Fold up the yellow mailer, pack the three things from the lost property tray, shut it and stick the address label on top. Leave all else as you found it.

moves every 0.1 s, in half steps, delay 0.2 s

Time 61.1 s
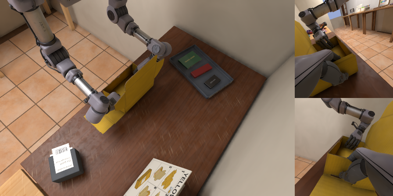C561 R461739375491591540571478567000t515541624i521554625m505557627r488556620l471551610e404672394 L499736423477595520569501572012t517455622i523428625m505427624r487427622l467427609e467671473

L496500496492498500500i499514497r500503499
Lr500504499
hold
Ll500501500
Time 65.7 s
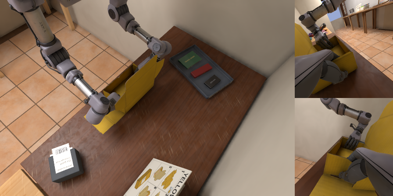C561 R461739374491591541571477567000t516541624i521554625m505557627r488556621l471551610e404672393 L500738423479597514570505571004t518449621i523429625m505430624r487430621l467429609e469671476

Lt500485493i499509498
Rt501509497 Ll500501500
Rt501504499i500498499m500497499 L498504502502500502500t501485493
R498500502t501500500i500501500m500501500r500501500 L498506502502500500500
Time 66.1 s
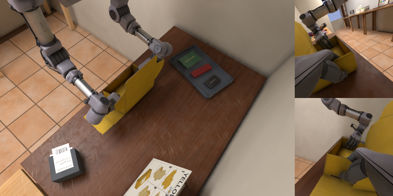C561 R461739374491591541571477567000t515541624i521554625m505557627r488556621l471551610e404672393 L500738423476595517570505572004t518449622i523430625m505430624r487431622l467430609e470671475

R498498502t500499500l500501500 L498508502
R498498500i500501500r500501500 Lm500503499
R498496500t500499500i500501500m500501500r500501500l500502500 L496510502
R498492500t501498500i500502500m500502500r500502500l499503500 L496512502
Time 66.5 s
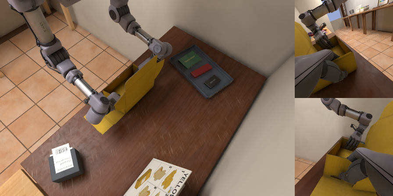C561 R461738375491590542571477567003t515539625i521555625m505559627r488557621l471551610e404672393 L500738423476596517570504571004t518449622i523429625m505430624r487431622l467430609e470671474

R492480502492498502500t501494500i501505500m500505499r499506500l498507500 L496514502
R486462505482494501500t500491500i501508500m500507499r499511500l498509500
R484450507480498495500t500489500i501511500m500508499r499510500l498511500 Lt499486493i499508498l500501500
R484442505481504487500t499490500i501509500m500506499r499514500l497513500
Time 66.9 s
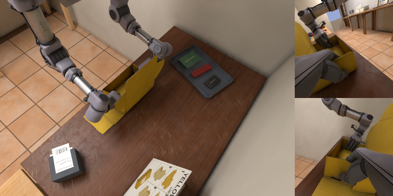C561 R461735375490592537570480568010t516536625i521558625m505562626r488561621l470556609e403672395 L500739423476596517570505571004t518449622i523430625m505430624r487431622l467430609e470671474

R486444499483510479500r499506500
R490448495487516473500i500503500r500501500 Ll500501500
R483454481494514472500t500499500r500496500
R470466464499510476500r500496500
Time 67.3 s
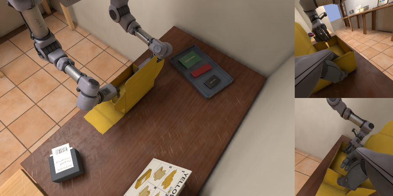C561 R458723375502597524571481568029t515525625i522568625m505569625r487574621l467570610e393671405 L500739423476596517570505571004t518449622i523429625m505430624r487431622l467431609e470671474

R459486440505504480500 L496514502
R452508421509498484500
R451524407509494486500
R451532405509494486500
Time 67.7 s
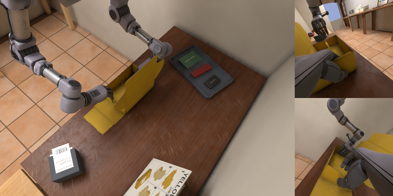C561 R452718366519595524571469564030t515524625i522570625m505569625r487570621l467570609e372666394 L500739423477596517570505571004t518449622i523429625m505430624r487431622l467431609e470671474

R453538409509494486500
R455546413509494486500
R466550430507496488500
R479548455504496492500
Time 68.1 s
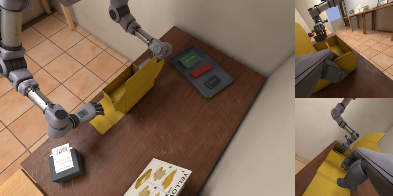C561 R442725346528591532564458564030t515524625i522570625m505569625r487570621l467570609e368660371 L500739423477596517570505571004t518449622i523429625m505430624r487431622l467431609e470671474

R487536477502496496500
R494514492
hold
hold
